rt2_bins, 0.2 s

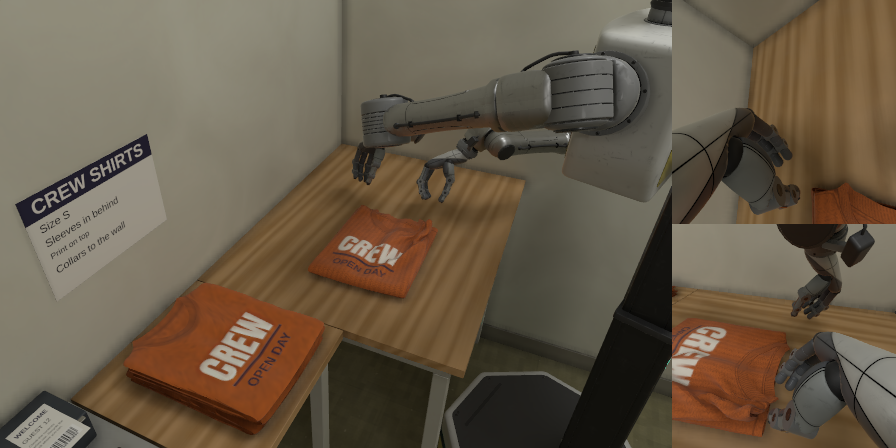R 494 -41 103, -20 45 -87, 97 20 -12, 32, tips 15 27 134, 25 75 136, 6 75 135, -12 76 131. L 701 13 103, -9 42 -90, -84 45 29, 33, tips 15 -26 134, 25 -75 135, 7 -75 136, -11 -76 131. Base. Camera -167 1043 854, 57 -59 -56, -72 -70 0

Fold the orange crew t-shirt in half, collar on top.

0 129 124 131 121 126 128 175 128 128 128 128 128 128 128 128 128 128 128 128 130 126 131 121 126 128 176 128 128 128 128 128 128 128 128 128 128 128 128 128 128 128
